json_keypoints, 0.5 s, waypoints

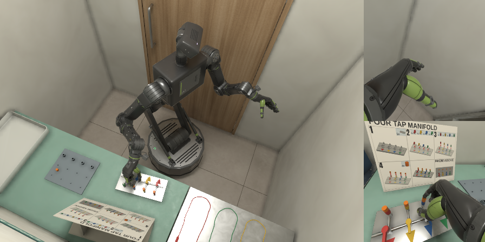R 287 -572 93, 52 -7 -85, -4 -100 6, 19, tips 15 23 124, 14 71 125, 6 44 74, -10 41 66, -21 39 59. L 520 281 184, 82 -30 -49, -29 -95 9, 96, tips 15 12 123, 21 -106 124, 4 -106 125, -13 -107 122, -28 -104 102. Base. Camera 757 -723 1542, -35 36 -86, 68 73 3
{"right": {"points": [225.5, -563.4, 195.9, 288.1, -552.1, 92.3, 286.5, -591.1, 94.4], "thumb": [14.7, 23.5, 124.4], "index": [14.5, 71.1, 125.4], "middle": [6.2, 44.0, 74.4], "ring": [-9.9, 40.5, 66.1], "little": [-21.5, 39.4, 59.3]}, "left": {"points": [421.5, 316.6, 242.7, 503.0, 225.8, 189.1, 536.6, 336.3, 178.3], "thumb": [15.0, 12.0, 123.1], "index": [21.1, -105.7, 124.2], "middle": [4.0, -106.2, 125.3], "ring": [-12.6, -106.9, 121.5], "little": [-28.2, -104.4, 102.2]}, "base": [0.0, 0.0, 0.000]}

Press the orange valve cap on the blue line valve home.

{"right": {"points": [229.5, -563.7, 177.8, 289.9, -548.4, 73.7, 288.5, -584.6, 73.9], "thumb": [14.6, 23.6, 124.4], "index": [12.2, 65.9, 124.7], "middle": [6.1, 44.0, 74.5], "ring": [-9.9, 40.5, 66.2], "little": [-21.3, 39.5, 59.3]}, "left": {"points": [421.9, 315.6, 243.1, 503.3, 224.9, 189.1, 536.8, 335.4, 178.5]}}
